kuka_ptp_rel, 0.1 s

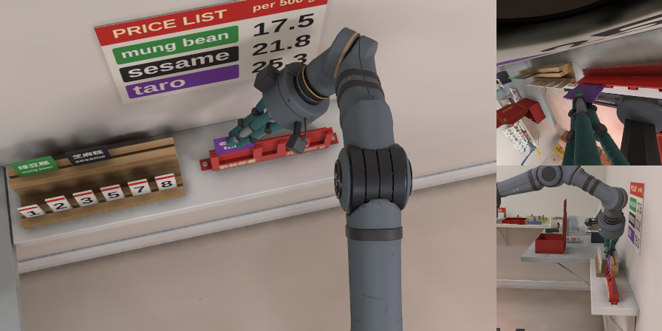R joints -7 23 62 55 13 89 -82, 707 57 136, 6 61 -79, 43 -73 -53, 8. Torso joints 793. Base. Camera 247 193 1300, 33 -11 -94, -31 -95 1

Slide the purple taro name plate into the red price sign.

PTP_REL {A1 0.36, A2 -0.12, A3 1.01, A4 -0.30, A5 0.51, A6 -0.06, A7 -0.72}
GRIP(0.0)
